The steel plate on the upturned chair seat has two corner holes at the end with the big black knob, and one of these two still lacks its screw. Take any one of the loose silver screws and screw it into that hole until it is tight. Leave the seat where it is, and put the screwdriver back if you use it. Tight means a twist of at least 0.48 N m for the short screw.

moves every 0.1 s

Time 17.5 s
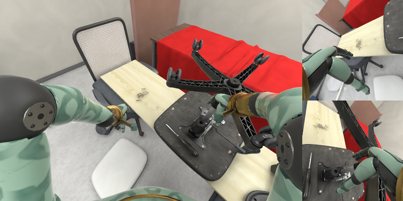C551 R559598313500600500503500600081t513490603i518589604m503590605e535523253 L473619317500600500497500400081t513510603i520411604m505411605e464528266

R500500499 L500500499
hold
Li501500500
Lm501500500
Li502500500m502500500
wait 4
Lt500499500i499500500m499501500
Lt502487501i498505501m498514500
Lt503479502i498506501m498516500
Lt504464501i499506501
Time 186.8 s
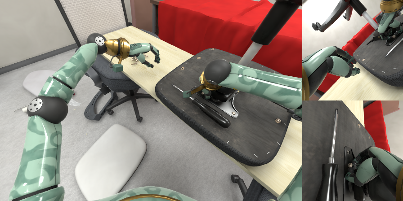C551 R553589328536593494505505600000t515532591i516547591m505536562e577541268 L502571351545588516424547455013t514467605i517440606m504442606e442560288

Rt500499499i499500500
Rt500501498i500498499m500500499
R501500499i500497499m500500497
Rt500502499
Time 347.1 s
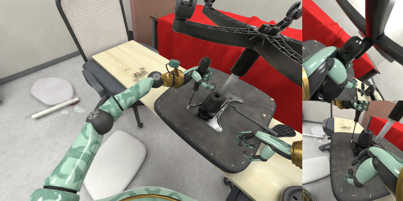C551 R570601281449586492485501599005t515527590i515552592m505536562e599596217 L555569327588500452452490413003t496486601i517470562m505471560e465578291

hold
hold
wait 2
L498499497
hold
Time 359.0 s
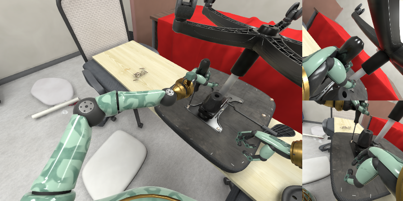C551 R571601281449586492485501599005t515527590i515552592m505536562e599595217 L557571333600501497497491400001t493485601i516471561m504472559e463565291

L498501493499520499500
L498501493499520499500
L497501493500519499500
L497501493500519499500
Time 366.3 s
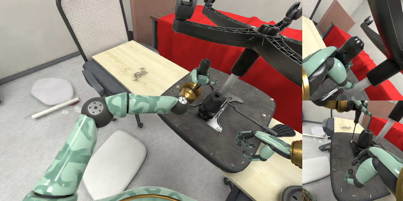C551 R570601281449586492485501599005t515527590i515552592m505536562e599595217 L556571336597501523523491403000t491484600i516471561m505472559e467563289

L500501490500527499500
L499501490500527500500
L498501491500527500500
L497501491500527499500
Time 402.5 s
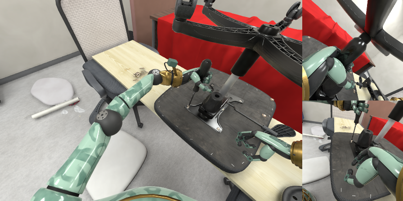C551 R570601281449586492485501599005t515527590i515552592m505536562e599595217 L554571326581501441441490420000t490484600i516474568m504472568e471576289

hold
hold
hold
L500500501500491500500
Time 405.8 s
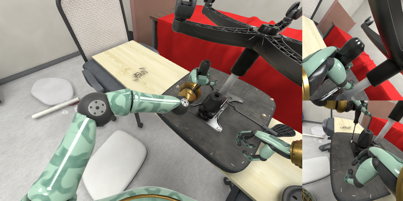C551 R570601281449586492485501599005t515527590i515552592m505536562e599595217 L556571336598500522522490403000t490484599i515472563m504472563e472555286

L500502487500533500500
L499501487500534500500
L498501488500534500500
L495502490500533500500
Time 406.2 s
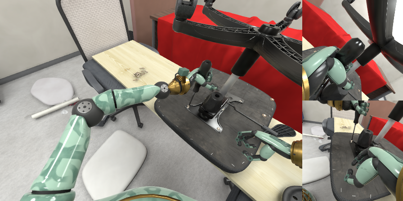C551 R570601281449586492485501599005t515527590i515552592m505536562e599595217 L557571329596501472473490404000t490484599i514472563m504472563e461567291

L492502491500531500500
L492502492499526499500
L494502494499519499500
L496502496500511499500
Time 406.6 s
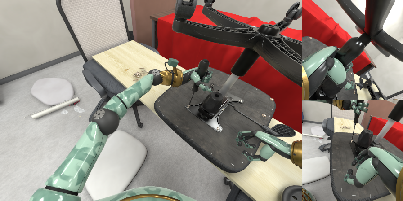C551 R570601281449586492485501599005t515527590i515552592m505536562e599595217 L554571326581501442442490419000t490484599i514472563m504472563e469576291

hold
L498502498
hold
hold
Li500502504m500501504
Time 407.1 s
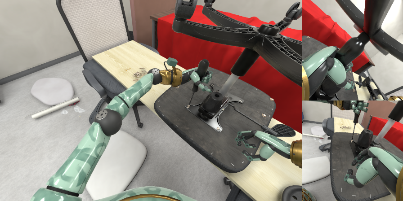C551 R570601281449586492485501599005t515527590i515552592m505536562e599595218 L554571326580501440441490420000t490484599i514472563m504472563e471576290

Li500502505m500501507
Li500502505m500500507
Li500501505m500500505
Li500500502m500500499
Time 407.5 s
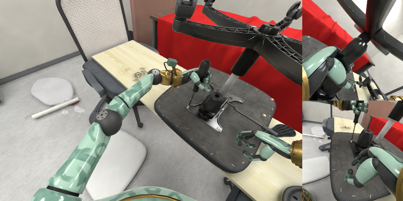C551 R570601281449586492485501599005t515527590i515552592m505536562e599595217 L554571326580501440441490420000t490483599i515474569m504473570e471576289

Li500500499m500500497
Li500499497m500500496
Li500499497
Lm500500497
Li499500497m500500496
Li499500496m500501495
Li499500495
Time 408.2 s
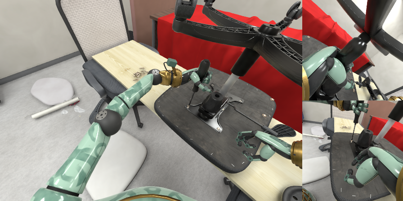C551 R570601281449586492485501599005t515527590i515552592m505536562e599595217 L554571326580500440441490420000t490483599i514473566m504473566e471576289

Li499501502m500501501
Li500501505m500501506
Li500501506m500499509
Li501500505m500499506
Lt500499499i500500501m500499500
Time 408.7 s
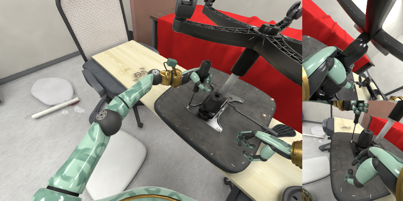C551 R570601281449586492485501599005t515527590i515552592m505536562e599595217 L554571326580500440441490420000t490483599i514474572m504473573e471576289

Li501500499
Li501500499
Li502500500
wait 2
L500499500500491500500
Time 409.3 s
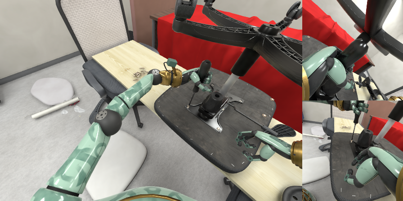C551 R570601281449586492485501599005t515527590i515552592m505536562e599595217 L554571326580500440441490420000t490482598i516474572m504472571e471576289

L502499503500481500500
L502499505500473500500
L504497506500467500500
L504497508500463499500e511441489
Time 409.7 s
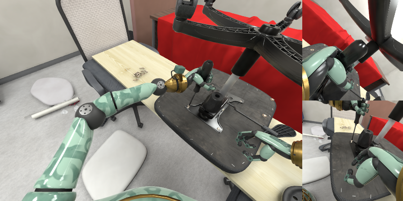C551 R570601281449586492485501599005t515527590i515552592m505536562e599595217 L557571329597501475475490404000t490482598i516474572m504472571e461568291

L500499512500460499500e532448481
L496501515500458500500
L495500514501458500500e545489479
L495500510501465501500e537509488
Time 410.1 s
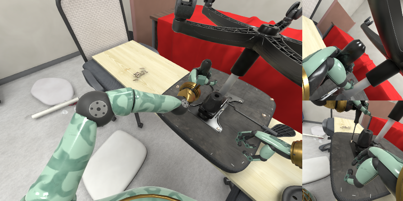C551 R570601281449586492485501599005t515527590i515552592m505536562e599595217 L555570338594499535535491407000t490482598i516474572m504472571e475552283

L496501506499474501500e527518494
L497502502499485500500e517515497
L498501499500494500500
hold
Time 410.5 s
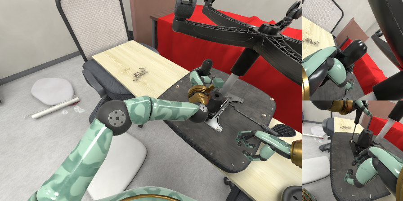C551 R570601281449586492485501599005t515527590i515552592m505536562e599595217 L554571340582500557557491419000t490482598i516474572m504472571e482556281

hold
hold
L499500499
L499500500
L500500500
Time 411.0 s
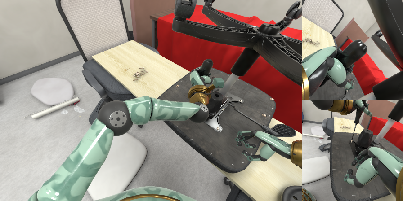C551 R570601281449586492485501599005t515527590i515552592m505536562e599595217 L554571341582500558557491419000t490482598i516474572m504472571e482557281

hold
hold
L498500499
Li500499494m500500491
Lm500501490
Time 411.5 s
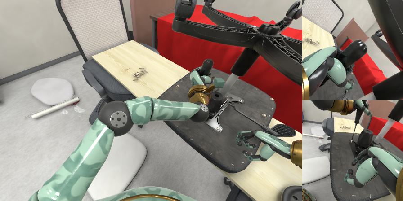C551 R570601281449586492485501599005t515527590i515552592m505536562e599595217 L554571341582500558557491419000t490482598i516474571m504472569e482557281

Li500499494m500500491
Li500498494m501500490
Li500499494m501500489
Li500499494m501500489
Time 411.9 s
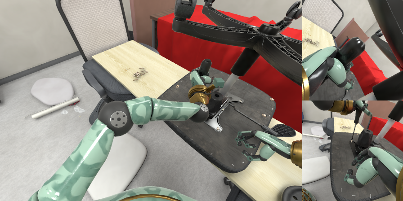C551 R570601281449586492485501599005t515527590i515552592m505536562e599595217 L554571341582500558557491419000t490482598i516472563m505473562e482557281

Li499498494m501499490
hold
hold
hold
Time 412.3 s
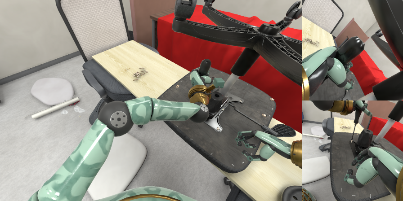C551 R570601281449586492485501599005t515527590i515552592m505536562e599595217 L554571341582500558557491419000t490482598i516472561m505475559e482557281

L500500497500507500500
L501500495500515500500
L501500492500523499500
L501501490499530499500
